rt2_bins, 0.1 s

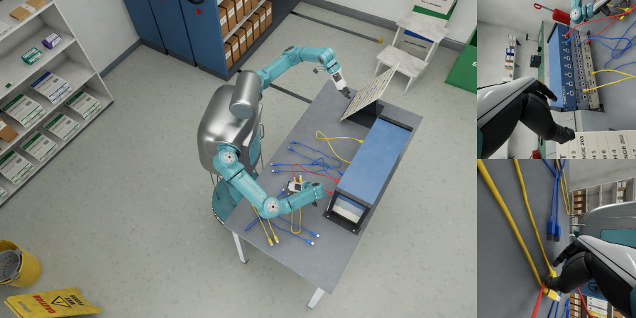R 386 -83 816, -10 61 -78, -98 -17 -1, 14, tips 14 26 124, 15 68 125, 7 43 74. L 538 326 1181, 50 27 -82, -48 88 0, 46, tips 15 -5 124, 15 -88 126, 6 -44 74. Base. Camera 483 -956 2526, -23 47 -85, 95 30 -9

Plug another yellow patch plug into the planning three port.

0 127 131 128 128 128 128 215 128 128 128 128 128 128 128 128 128 128 128 128 128 128 128 134 128 128 128 128 128 128 128 128 128 128 128 128
